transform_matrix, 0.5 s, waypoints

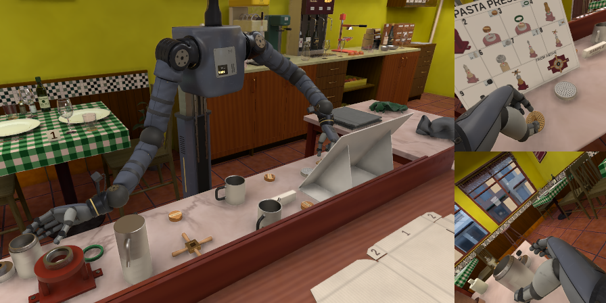R 209 -806 60, 46 -86 -21, -88 -47 1, 86, tips 15 -4 124, 21 98 125, 4 97 125, -12 98 122, -28 98 106. L 490 223 39, -10 -35 -93, -96 28 0, 11, tips 15 -27 124, 15 -64 126, 6 -43 75, -10 -40 66, -21 -39 60. Base. Camera 1028 -914 611, -64 65 -42, 71 70 -1
right matrix: 0.103 -0.884 0.457 0.209 -0.185 -0.468 -0.864 -0.806 0.977 0.005 -0.212 0.060; gripper: 0.086; thumb: 0.015 -0.004 0.124; index: 0.021 0.098 0.125; middle: 0.004 0.097 0.125; ring: -0.012 0.098 0.122; little: -0.028 0.098 0.106
left matrix: -0.263 -0.960 -0.101 0.490 -0.892 0.281 -0.353 0.223 0.367 -0.003 -0.930 0.039; gripper: 0.011; thumb: 0.015 -0.027 0.124; index: 0.015 -0.064 0.126; middle: 0.006 -0.043 0.075; ring: -0.010 -0.040 0.066; little: -0.021 -0.039 0.060
base: 0.000 0.000 0.000

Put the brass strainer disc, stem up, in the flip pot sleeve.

right matrix: 0.105 -0.884 0.456 0.238 -0.187 -0.468 -0.864 -0.846 0.977 0.006 -0.214 0.056; gripper: 0.044; thumb: 0.015 0.016 0.124; index: 0.021 0.077 0.125; middle: 0.004 0.078 0.125; ring: -0.012 0.078 0.122; little: -0.028 0.085 0.109
left matrix: -0.262 -0.960 -0.101 0.491 -0.893 0.281 -0.352 0.223 0.366 -0.002 -0.931 0.027; gripper: 0.000; thumb: 0.014 -0.034 0.125; index: 0.016 -0.053 0.126; ring: -0.010 -0.041 0.066
